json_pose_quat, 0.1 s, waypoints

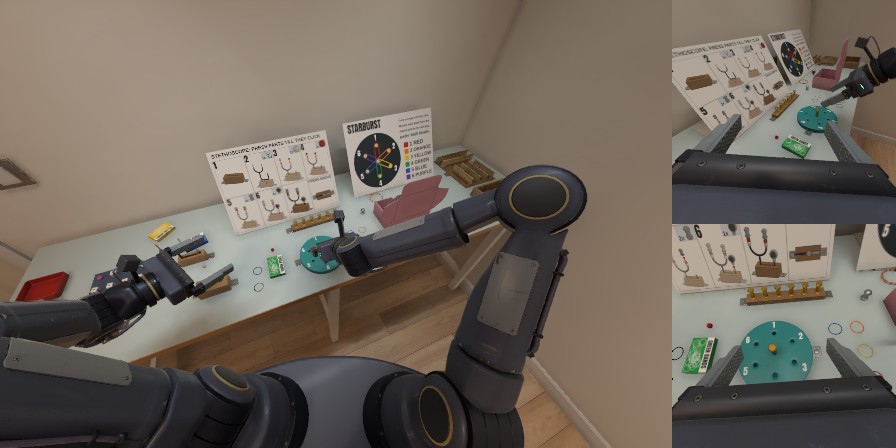R 481 15 102, 69 27 -67, 37 -93 0, 110. L 367 300 204, 77 -59 -24, -63 -77 -12, 110. Base. Camera 50 0 673, 66 0 -75, -1 -100 0
{"right": {"position": [0.481, 0.015, 0.102], "rotation": [0.075, -0.898, -0.173, -0.398], "gripper": 0.110}, "left": {"position": [0.367, 0.300, 0.204], "rotation": [0.161, 0.727, -0.299, 0.597], "gripper": 0.110}, "base": [0.000, 0.000, 0.000]}

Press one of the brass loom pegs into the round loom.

{"right": {"position": [0.528, 0.009, 0.095], "rotation": [0.079, -0.897, -0.177, -0.397], "gripper": 0.070}, "left": {"rotation": [0.160, 0.727, -0.299, 0.597]}, "base": [0.001, 0.000, 0.000]}
